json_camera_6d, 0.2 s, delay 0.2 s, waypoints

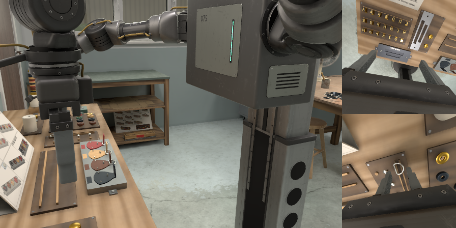R -500 62 1192, 0 96 29, -30 -27 91, 38. L -156 60 411, -1 96 29, -39 -27 88, 110. Base. Camera 450, 1 -96 -29
{"right": {"position": [-0.500, 0.062, 1.192], "rotation": [-0.953, 0.083, -0.292, -0.304, -0.274, 0.913], "gripper": 0.038}, "left": {"position": [-0.156, 0.060, 0.411], "rotation": [-0.920, 0.109, -0.375, -0.391, -0.270, 0.880], "gripper": 0.110}, "base": [0.000, 0.000, 0.000]}

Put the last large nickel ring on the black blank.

{"right": {"position": [-0.502, 0.065, 1.194], "rotation": [-0.952, 0.082, -0.294, -0.305, -0.277, 0.911], "gripper": 0.038}, "left": {"position": [-0.156, 0.060, 0.411], "rotation": [-0.921, 0.109, -0.375, -0.390, -0.270, 0.880], "gripper": 0.110}, "base": [0.000, 0.000, 0.001]}
